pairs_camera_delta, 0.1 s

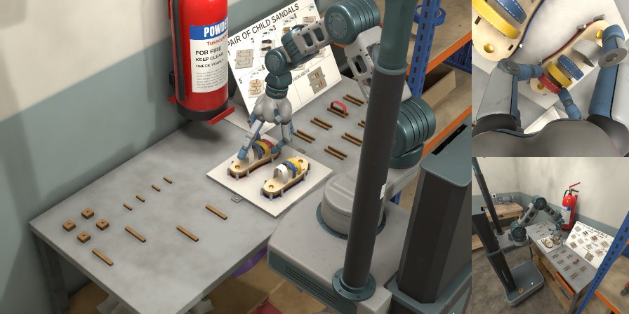R 86 -38 1950, -13 83 55, -74 -45 50, 44, tips 0 -30 156, 108 0 150, 0 32 157, -108 0 150. Base. Camera 1263, 0 -77 -63

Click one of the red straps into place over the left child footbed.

position x=+0 y=+3 z=+3 grip=-15 thumb thumb_x=+0 thumb_y=+33 thumb_z=-18 index index_x=-6 index_y=+0 index_z=+4 middle middle_x=+0 middle_y=-49 middle_z=-34 ring ring_x=+5 ring_y=+0 ring_z=+3 | base forward=+0 left=+0 turn_left=+0.0
